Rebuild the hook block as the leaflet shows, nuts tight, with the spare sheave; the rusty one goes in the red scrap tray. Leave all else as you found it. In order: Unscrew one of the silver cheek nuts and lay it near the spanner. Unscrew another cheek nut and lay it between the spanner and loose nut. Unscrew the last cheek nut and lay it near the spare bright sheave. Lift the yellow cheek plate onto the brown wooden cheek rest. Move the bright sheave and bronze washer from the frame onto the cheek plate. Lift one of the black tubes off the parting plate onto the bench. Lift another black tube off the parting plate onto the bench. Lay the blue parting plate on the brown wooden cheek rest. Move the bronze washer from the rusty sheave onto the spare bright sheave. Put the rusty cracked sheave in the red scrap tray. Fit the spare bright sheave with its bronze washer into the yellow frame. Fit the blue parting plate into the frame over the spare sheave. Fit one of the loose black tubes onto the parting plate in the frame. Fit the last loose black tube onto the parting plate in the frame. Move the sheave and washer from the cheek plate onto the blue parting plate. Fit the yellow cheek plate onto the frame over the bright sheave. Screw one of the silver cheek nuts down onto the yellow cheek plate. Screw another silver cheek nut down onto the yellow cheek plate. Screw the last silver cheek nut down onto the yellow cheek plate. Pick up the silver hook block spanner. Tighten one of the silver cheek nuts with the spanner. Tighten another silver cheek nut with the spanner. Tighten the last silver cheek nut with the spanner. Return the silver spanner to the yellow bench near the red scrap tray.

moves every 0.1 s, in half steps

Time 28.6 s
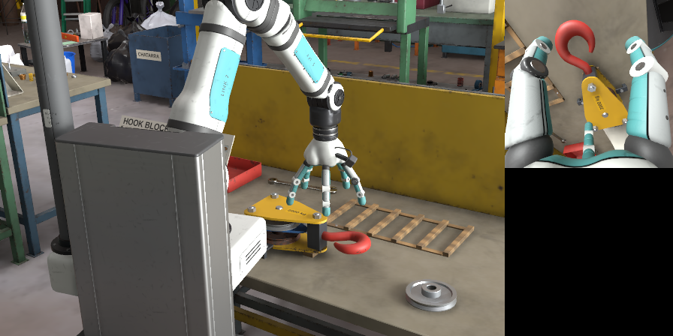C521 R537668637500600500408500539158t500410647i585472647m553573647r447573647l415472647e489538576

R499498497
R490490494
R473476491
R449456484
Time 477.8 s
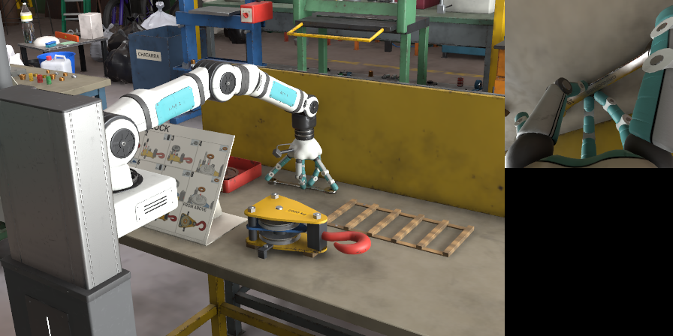C521 R532705750500600499546500589017t500484647i613463629m510514647r491514647l387463629e469604680

Rt500502499m500499500r501498499
Rt500508497i498501502m498497497r503495497l501501501
Ri495502504m498497497l503501503
Ri494502505l503501503
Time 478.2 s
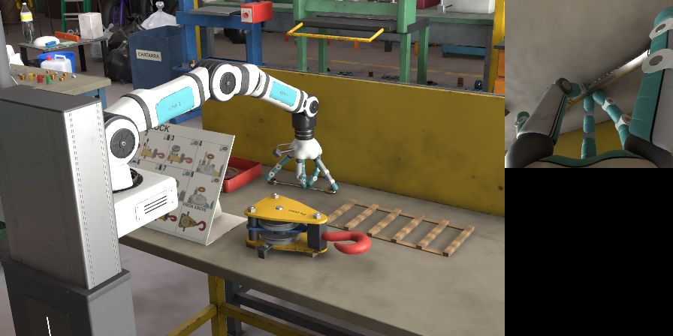C521 R532705751500600500546500589011t500488645i611464631m509512645r492512646l388464630e469604680

Rt500504498i495502505m498497498l504501503
Rt500505498i496501503m498496498r503495497l503501503
Rt500506497i495502504r503494496l503501502
Ri497501502m497495497r504493496l505502504
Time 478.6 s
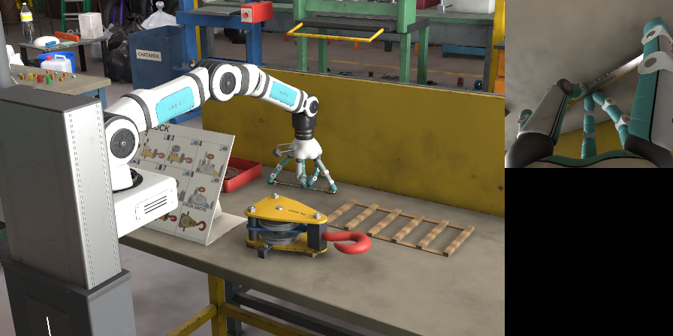C521 R532705750500600499546500589011t500489645i604466636m508512645r493512646l393465634e469604680

Rt500507496i495501503m497494497
Rt500508495i495501503m496493496r504492495l506502504
Rt500509495i495502504r505491495l505501503
Ri496502503m495492495l505501503
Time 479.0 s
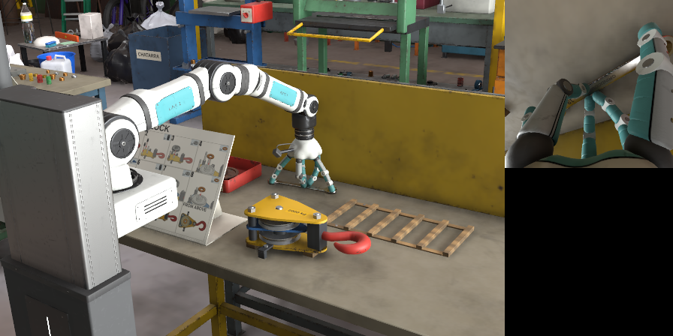C521 R532705751500600499546500589011t500489645i600468640m508512645r493512646l400467639e469604680

Rt500510494i496502503r505490494l505502503
Rt500511493m495491494r505490493l505502503
Rt500512493i497501501r506489493l505502503
Rt500513492i497501501m494490493l504501503
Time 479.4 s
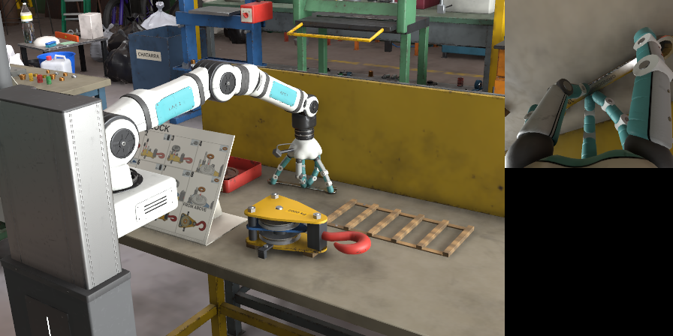C521 R532705751500600499546500589010t500489645i595469642m508512645r494512646l405469642e469604680

R499490497i497501502m494489493r507488492l504501502
R499472497t500514491i496501502m493489493r507487492l504501502
R500452496
R501444494l502501501
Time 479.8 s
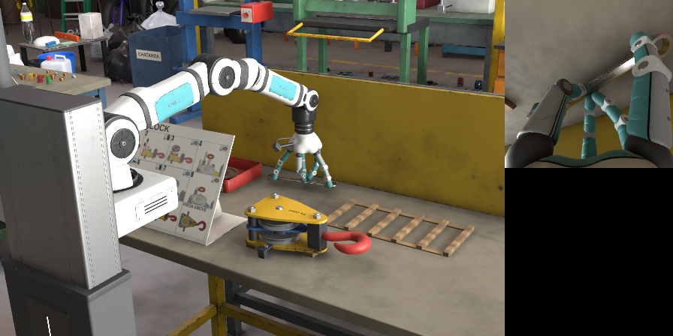C521 R532699750500600499546500589010t500488645i591471644m507512645r494512646l409470644e469600679

R510446476500502500500i498500501l502501501
R524452452500504500500
R539458423502504501500
R548466401502506501500
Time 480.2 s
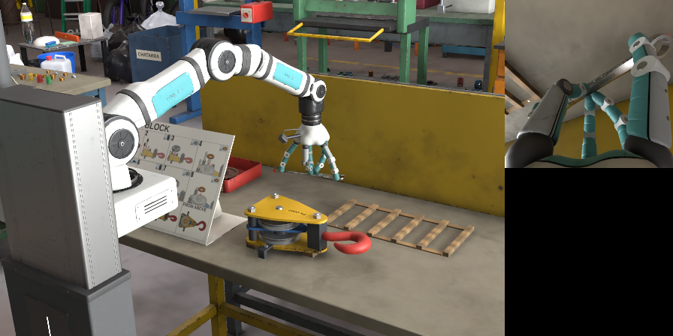C521 R538690738500600500548500588010t500488645i590471645m507512645r494512646l410471645e470589673

R555474388500508500500
R557482385498508499500
R557490385500508500500
R556494384500506500500
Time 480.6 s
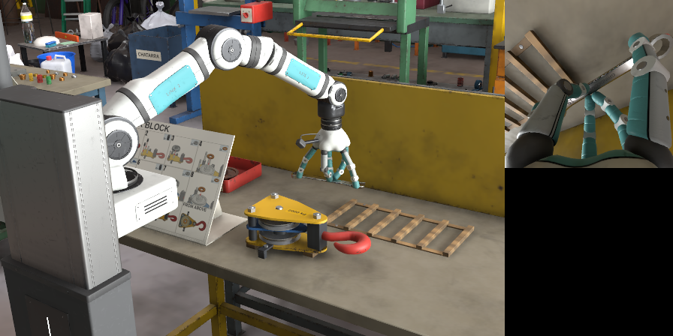C521 R549687717500600500552499585010t500488645i589471645m507512645r494512646l410471645e475579661

R557498385500506500500
R557502385497508501500
R556510387497508501500
R552518394500506500500
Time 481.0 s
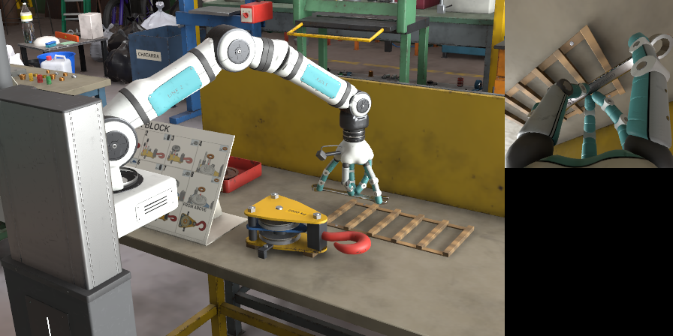C521 R563689689500600500557500582010t500488645i589471645m507512645r494512646l410471645e481578650

R542526411500506500500
R530534434
R518536462498502499500
R507534485
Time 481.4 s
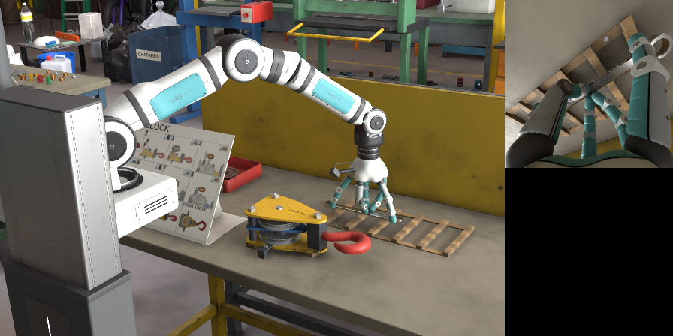C521 R569697677500600500559501581010t500488645i589471645m507512645r494512646l410471645e487582644

R499528497
R496522500
R496514500
R497504501501500498500
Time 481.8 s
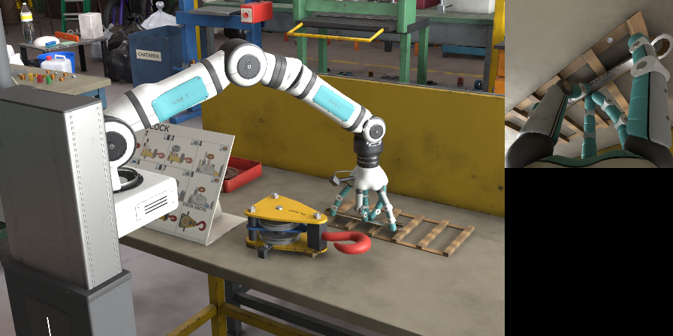C521 R569701677500600500559500581010t500488645i589471645m507512645r494512646l410471645e488585645

hold
R498496499
hold
hold
hold
R497496501
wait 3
R498498499t500512492i502500499m495491494r505489493l498499499
Rt500502497i511497494m500498498r500497497l489496494
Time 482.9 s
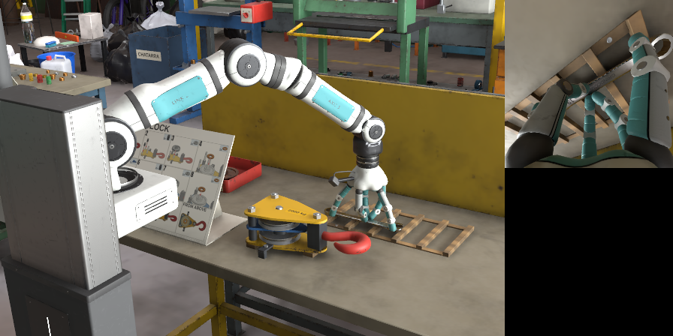C521 R569702677500600500559500581010t500488645i590471645m507512645r494512646l409471644e488585645

Rt500491501i516495490m506506501r494505500l483494490
Rt500487502i516495489m508509502r491509501l487496491
Rt500487502i514496490l488496491
Rt500493501i509497493l492497493
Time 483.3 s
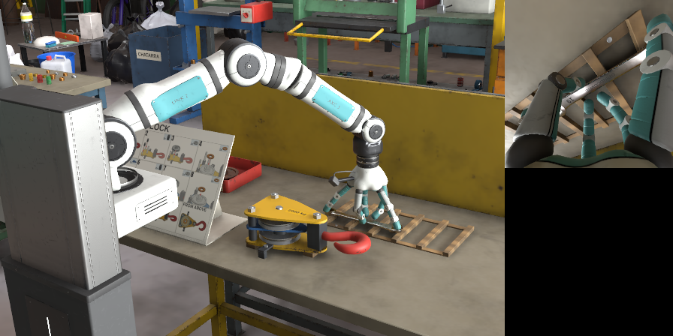C521 R569701677500600500559500581032t500476647i609465632m514519647r486519646l392465634e488585645

Rt500498500i506498495l493498494
hold
Rl497499497
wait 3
R497508498
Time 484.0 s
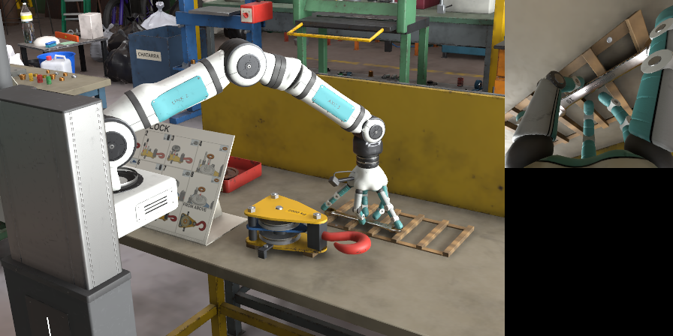C521 R569702677501600500559500581035t500475647i613464629m515521647r485520647l388464630e488585645

R497516498500498500500
R497512498
hold
hold
Rt500502500m499498500r501498500l499500499
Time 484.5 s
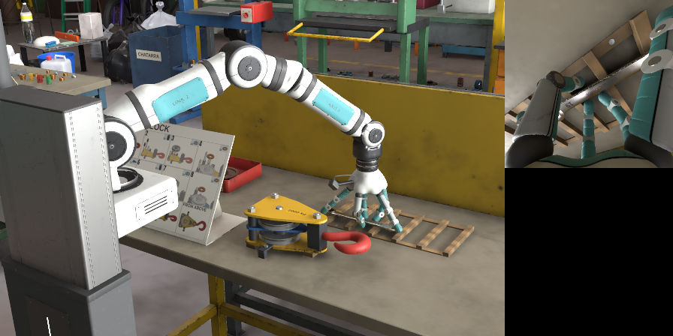C521 R568704677500600500559500581035t500475647i613464629m515520647r485520647l388464630e488586645

Rt500505500m497495500r503496500
Rt500505500r503496500
Rt500505500m497495500r503496500
Rt500505500m496495500r503496500
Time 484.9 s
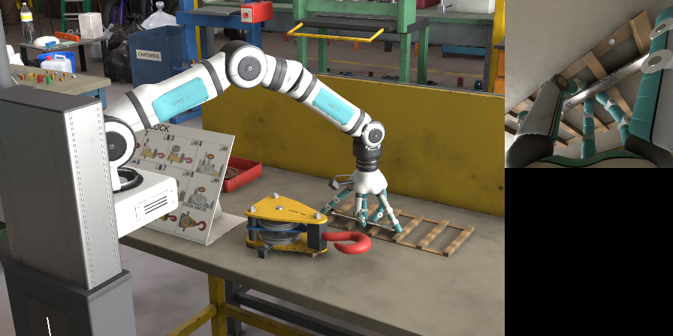C521 R568704677500600500559500581024t500481647i613464629m512516647r488516647l389464631e488586645

Rt500505500m496495500r503496500
Rt500500499m499499499r504495499
Rt500504498m498496497r502497498
Rt500510495i497501503m495492495r504494496l501500500
Rt500515492i494502505m493489493r506491493l504501503
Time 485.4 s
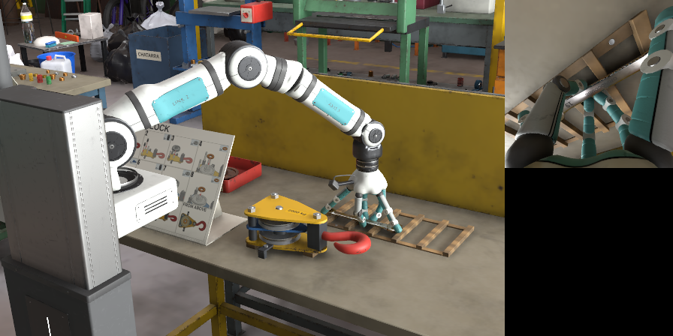C521 R568704677500600500559500581018t500482647i612464630m509514647r490514647l391465633e488586645

Rt500515491m493489493r506490493l506502505
Rt500515492i494502505l505502504
Ri494502505m495488494l503501502
Ri494502505r504490495
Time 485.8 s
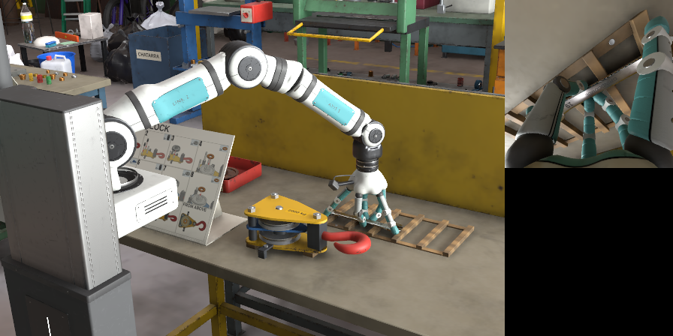C521 R568704677500600500559500581017t500483646i604466637m508514646r491514646l401468641e488586645

Ri494502504l500500499
Ri494502504
hold
Ri494502503m496488493r504489494l497499498
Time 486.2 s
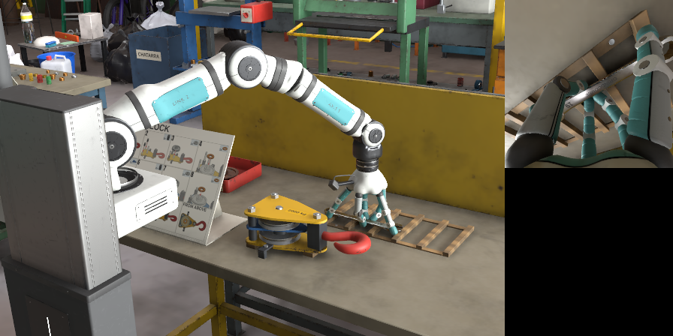C521 R568704677500600500559500581017t500483647i598468641m508514647r491514646l404469643e488586645

hold
hold
Rt500508496i501500500m498494497r502495497l498499499
Rt500501500i503499499m500500501r500501500l501500500
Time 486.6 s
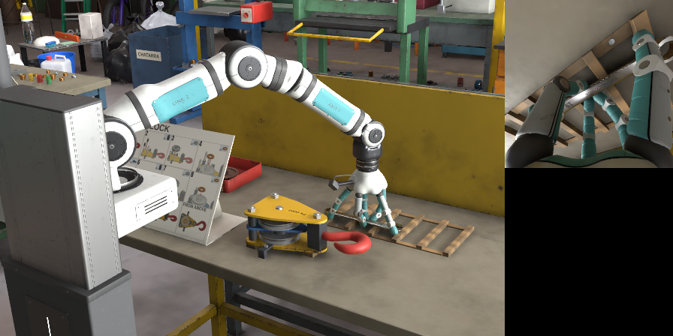C521 R568704677500600500559500581017t500483647i594470643m509513646r491514646l403469642e488586645

Rt500499500m500501500
hold
R497498501t500499499m501500499r499500499
Ri501500499m501501499r499501499l498500499
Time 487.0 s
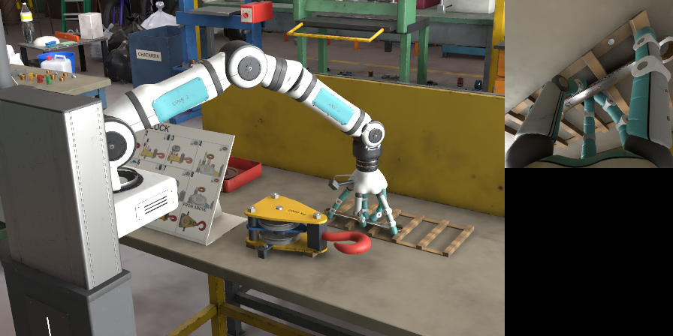C521 R568704677500600500559500581021t500480647i597469642m509515647r490515646l405469642e488586645

Rt500495500i503499498m504505500r496504500l496499498
Rt500493499i509497493m505505500r495505500l490497493
Rt500495500i511496492r496504501l489496492
Rt500498500i511496491l489496491
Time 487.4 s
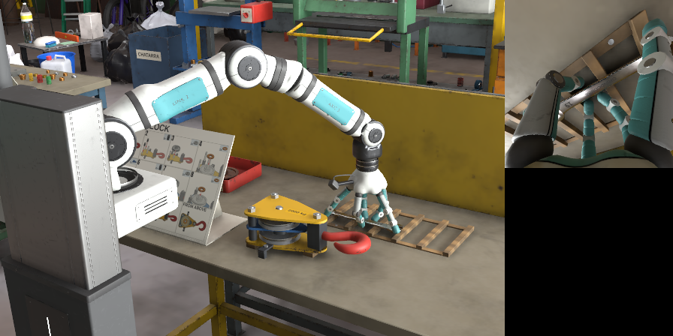C521 R568704677500600500559500581033t500475646i604467637m513519646r486519646l396466637e488586645

Ri508497493l492497493
Rt500501500i505498495l495498495
Ri503499497
Rl496499496
Ri501500499
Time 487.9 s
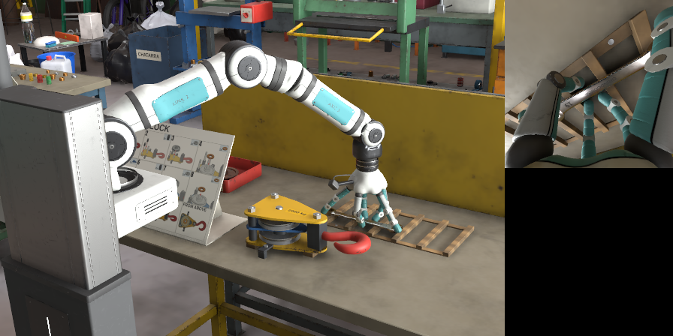C521 R568704677500600500559500581034t500475647i612464629m514520646r486520646l391464632e488586645

R498494499l496499496
R498486499
R498482499
hold
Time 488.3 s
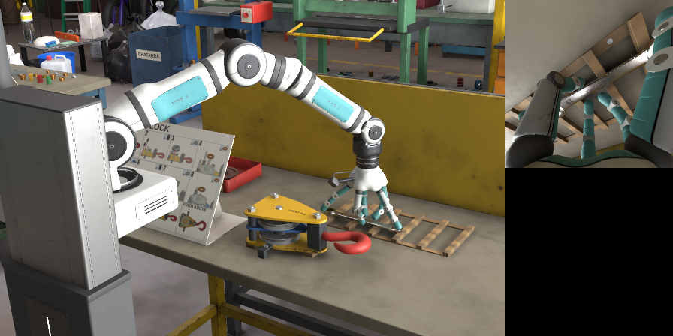C521 R568702677500600500559500581034t500475647i612464629m514520646r486520646l390464632e488585645

hold
hold
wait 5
R498506499
R499512497502498501500
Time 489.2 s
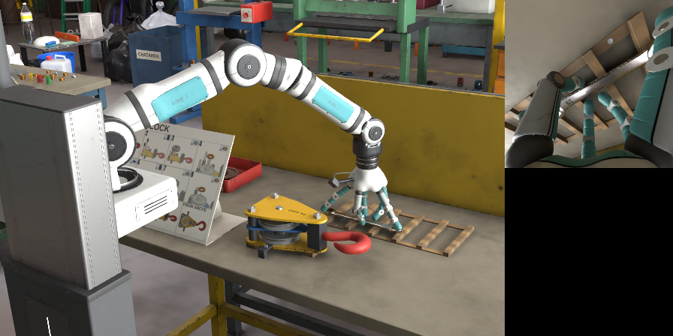C521 R568703677500600500558500581034t500475647i612464629m514520646r486520646l390464632e488585645

hold
R497502498500500500500
hold
hold
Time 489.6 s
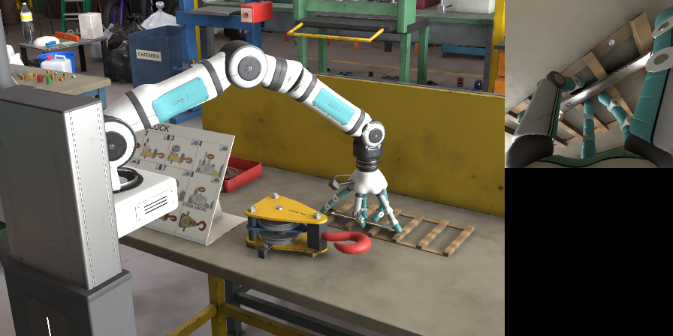C521 R568704677500600500558500581034t500475647i612464629m514520646r486520646l390464632e488586645

hold
Rt500503500m498497500r502497500l497499497
R498496499t500505500m498496500r503496500
Rt500505500m497496500
Rt500505500m497496500r503496500
Rt500505500m497496500r503496500
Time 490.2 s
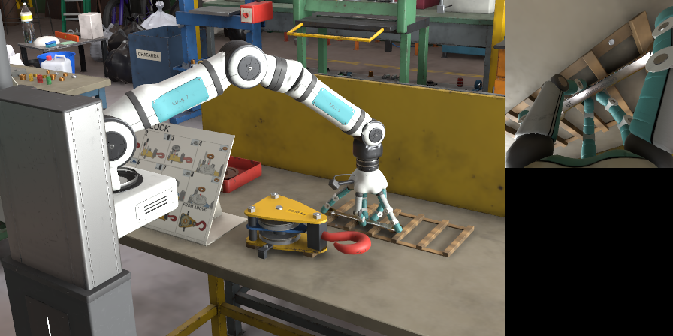C521 R568704677500600500558500581024t500481647i612464629m512516647r488516647l390464632e488586645

Rt500505500m497496500r503496500
Rt500502499m499498499r501498499
Rt500507495i499500501m496494496r504494496l499500499
Rt500512492i497501503m494491493r506491493l502501502
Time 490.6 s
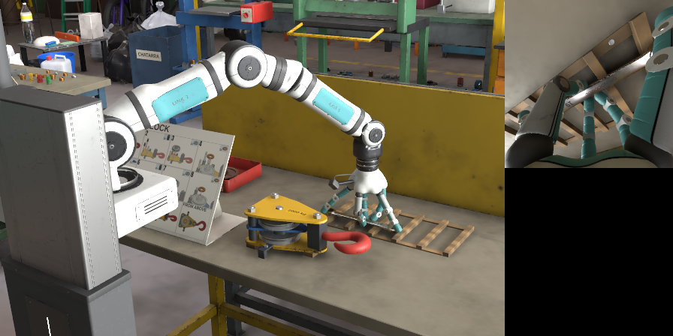C521 R568704677500600500558500581019t500482646i612464629m510515646r490514647l391464632e488586645

Rt500514492i494502505m493490493r507490493l505502504
Ri494502505m494490494r506490494l506502505
Ri494502505l506502505
Ri494502505m496490495r504490495l506502505
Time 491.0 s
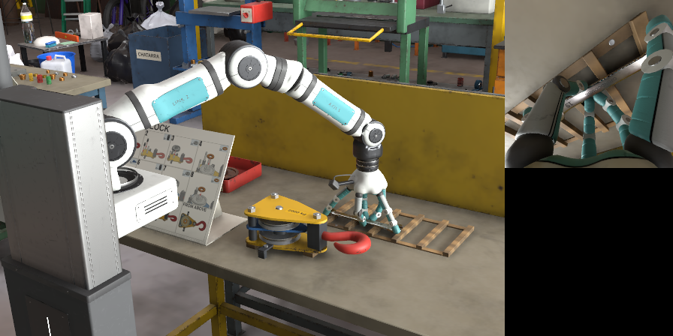C521 R568704677500600500558500581017t500483646i605466635m509514646r491514646l397467638e488586645

Ri494502504l504501503
Ri494502504
Ri494502504
Ri494502504
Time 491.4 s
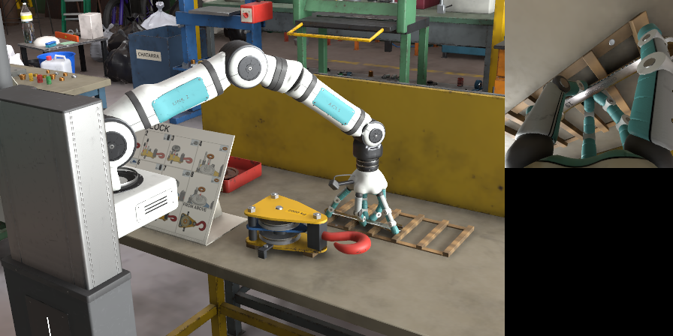C521 R568704677500600500558500581018t500483646i598468640m509514646r491514646l400468640e488586645

Ri494502504
Ri493502504
Ri493502503
hold
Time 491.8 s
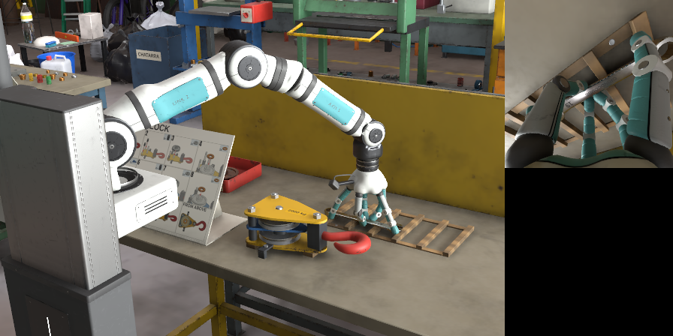C521 R568704677500600500558500581018t500483646i590471644m509514646r491514646l400468640e488586645

hold
R498478499t500515491m495488493r504488493
R498458499t500516491
R495444501500504500500
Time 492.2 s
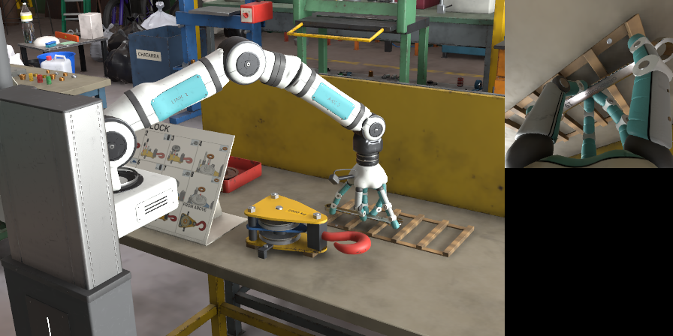C521 R568698677500600500558500581017t500483646i589471645m509514646r491513645l400468640e487584644

R488440504500510500500
R470438515500524500500
R451440524500542500500
R433444534499556502500m496487494r504488494
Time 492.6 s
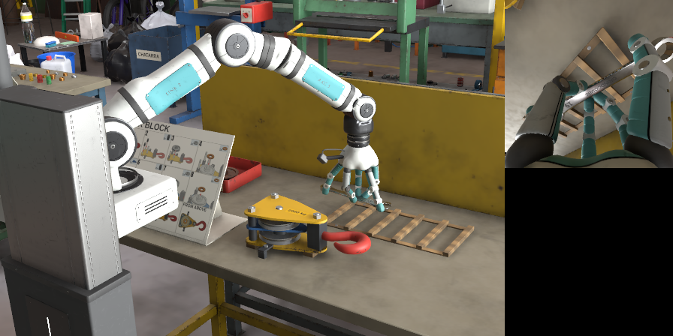C521 R561686681500600500576500565017t500483646i589471645m509514646r491513645l400468640e482573644

R424448538499564502500
R420454541500568500500
R417460541500570500500
R417466541501572503500
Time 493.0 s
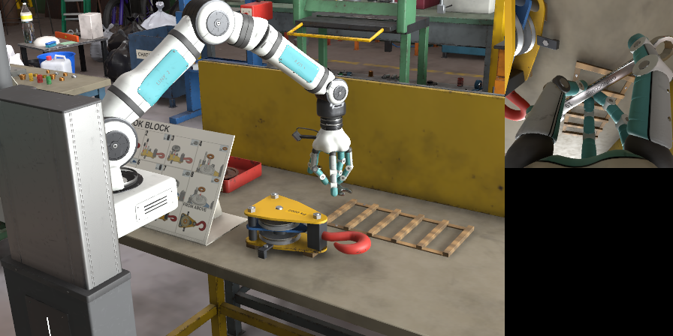C521 R544677690500600500598500520017t500483646i589471645m509513646r491513646l400467640e470561647

R417472541501572503500
R417478541500572500500
R418484539500570500500
R427496536502564501500
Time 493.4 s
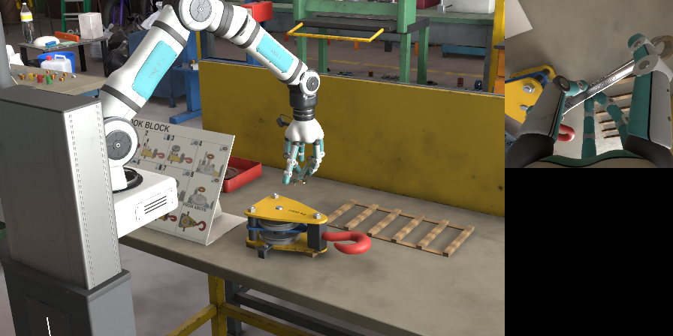C521 R526674699500600500595500468017t500483646i589471645m509513646r491513646l400467640e460553649

R440508530501552503500
R461522519501534503500t500517490m497487493r503488494
R481530508500516500500
R493530500500506500500
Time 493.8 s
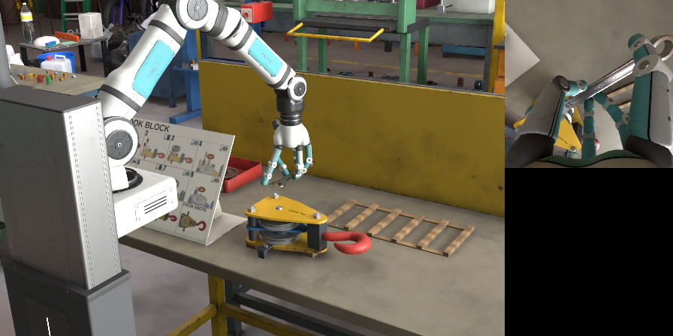C521 R519678703500600500586500449017t500483646i589471645m509513646r491513646l400467640e458553652

R497522498
R499510497
hold
hold
hold
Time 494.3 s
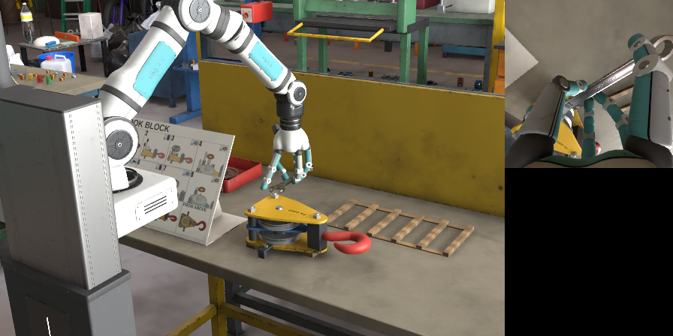C521 R519682703500600500585500448017t500483646i589471645m510513646r491513646l400467640e459554653

Rr502488494
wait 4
R499498497
hold
hold
